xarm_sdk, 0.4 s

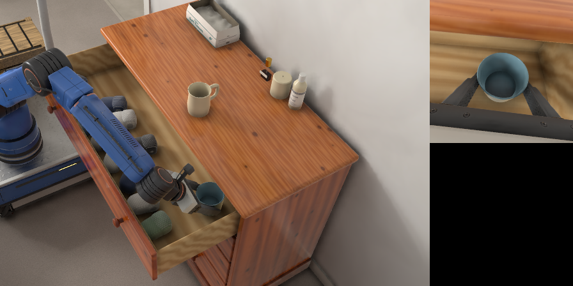R 1140 358 41, 4 69 -72, 100 -8 -1, 91. Camera 1911 -228 1427, -53 40 -75, 54 84 7
arm.set_servo_cartesian([1139.7, 357.8, 41.2, -179.0, -44.1, 84.9])
arm.set_gripper_position(607)

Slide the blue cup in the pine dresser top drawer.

arm.set_servo_cartesian([1136.3, 351.5, 35.5, -178.9, -44.0, 84.9])
arm.set_gripper_position(850)
